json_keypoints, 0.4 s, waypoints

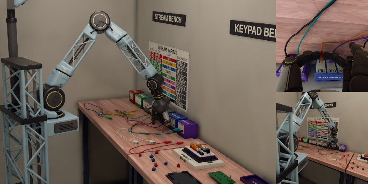R 669 -260 49, 26 -2 -97, 23 97 4, 7, tips 0 -17 158, 30 94 177, 0 14 162, -30 94 177. Base. Camera -899 -2158 818, 57 79 -23, 81 -58 1
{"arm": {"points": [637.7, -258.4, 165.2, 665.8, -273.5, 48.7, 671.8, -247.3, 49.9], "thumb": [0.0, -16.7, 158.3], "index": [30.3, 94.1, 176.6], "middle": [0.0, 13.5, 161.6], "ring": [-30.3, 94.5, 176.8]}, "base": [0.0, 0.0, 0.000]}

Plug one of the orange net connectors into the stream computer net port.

{"arm": {"points": [644.4, -261.0, 166.4, 668.1, -271.3, 48.8, 672.7, -251.8, 49.7], "thumb": [0.0, -7.8, 152.1], "index": [30.3, 93.1, 176.4], "middle": [0.0, 0.2, 153.9], "ring": [-30.3, 93.6, 176.6]}, "base": [0.1, 0.0, 0.000]}
